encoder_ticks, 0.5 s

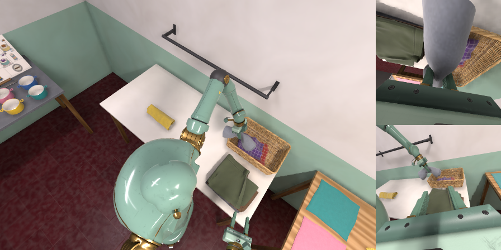R joints 61 40 -77 114 -70 27 -63, 384 48 343, 0 98 -21, 100 0 1, 48. L joints 6 119 -58 113 -38 14 -58, 289 545 224, 38 -10 -92, 26 97 0, 20. Torso joints 426. Base. Camera 132 -136 1288, -16 49 -86, 92 39 6
2737,2500,1172,3340,1257,2359,1332,48,2119,3399,1386,3334,1616,2204,1393,20,426,0,0,2048

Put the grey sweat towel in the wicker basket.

2737,2501,1171,3342,1256,2358,1333,48,2123,3400,1382,3335,1615,2204,1390,12,426,58,24,2038
